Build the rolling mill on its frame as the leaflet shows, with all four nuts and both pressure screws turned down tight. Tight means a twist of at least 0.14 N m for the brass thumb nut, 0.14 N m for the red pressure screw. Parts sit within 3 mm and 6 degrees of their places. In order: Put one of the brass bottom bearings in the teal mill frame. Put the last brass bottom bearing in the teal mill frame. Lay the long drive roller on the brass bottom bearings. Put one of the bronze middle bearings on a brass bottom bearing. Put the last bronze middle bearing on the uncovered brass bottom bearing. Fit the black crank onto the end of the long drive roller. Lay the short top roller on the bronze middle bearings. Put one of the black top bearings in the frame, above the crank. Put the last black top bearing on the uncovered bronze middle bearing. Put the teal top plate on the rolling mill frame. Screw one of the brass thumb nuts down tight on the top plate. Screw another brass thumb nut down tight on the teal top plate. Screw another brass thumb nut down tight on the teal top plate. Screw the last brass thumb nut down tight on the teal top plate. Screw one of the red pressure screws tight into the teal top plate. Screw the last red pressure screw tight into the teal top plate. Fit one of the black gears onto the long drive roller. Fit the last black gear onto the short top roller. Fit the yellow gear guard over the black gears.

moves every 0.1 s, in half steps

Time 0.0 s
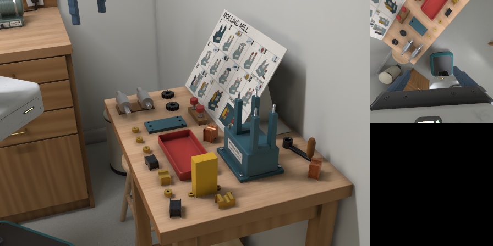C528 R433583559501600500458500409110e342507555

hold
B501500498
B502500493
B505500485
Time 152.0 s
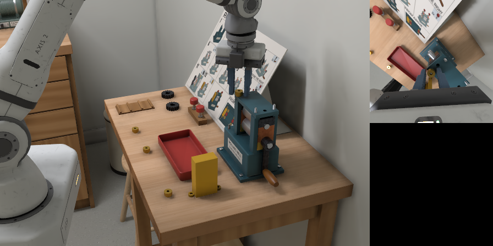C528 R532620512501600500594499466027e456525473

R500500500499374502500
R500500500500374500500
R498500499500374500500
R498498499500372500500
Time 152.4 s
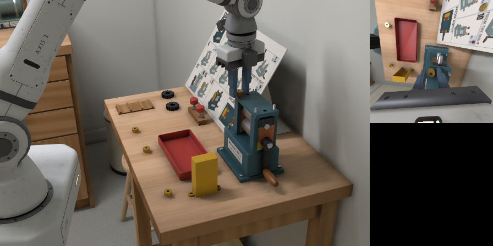C528 R532620512501600500580499561027e456525473

R500500500500372500500
R500500500500374500473
R500500500500374500500
R497500500500390500500
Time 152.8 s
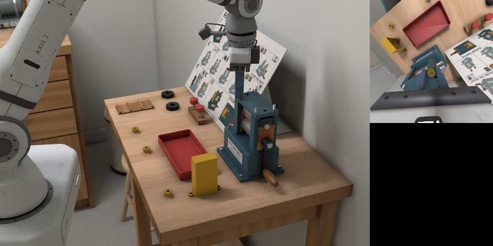C528 R532620512501600500503500600021e456525473

R499500502500470500500
R500500500500562500500
R500500500500616500500
R500500500500628500500
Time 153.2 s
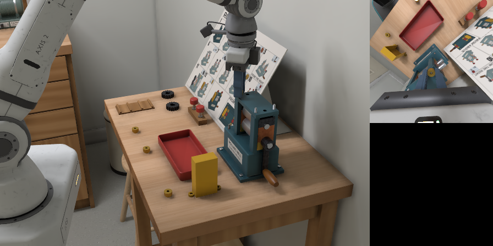C528 R532620512501600500543500590019e456525473

R499500502501628498500
R499500502501626498500
R499500502500626500500
R500500500500628500500
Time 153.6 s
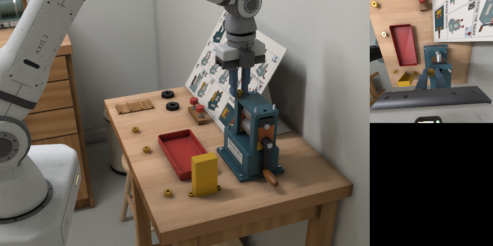C528 R532620511501600500594499534019e456525473

R502500501500628500500
R502500501500626500500
R502500501501626498500
R502500501501628498500
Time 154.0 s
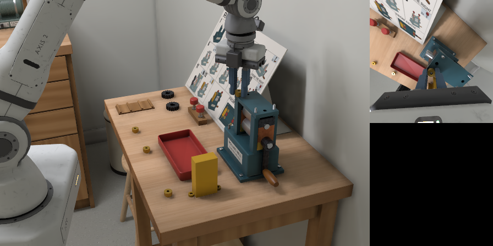C528 R532620511501600500586499449019e456525473

R502500501501628498500
R502500501500626500500
R502500501500626500500
R503500500501628498500
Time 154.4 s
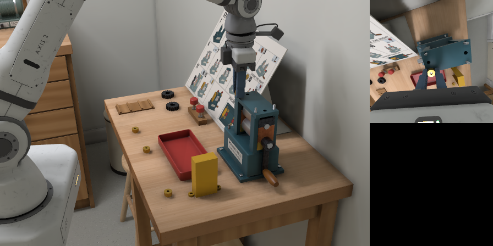C528 R531620512500600500503500400019e456525473

R503500500501628498500
R503500500501626498500
R501500498500626500500
R501500498500622500500
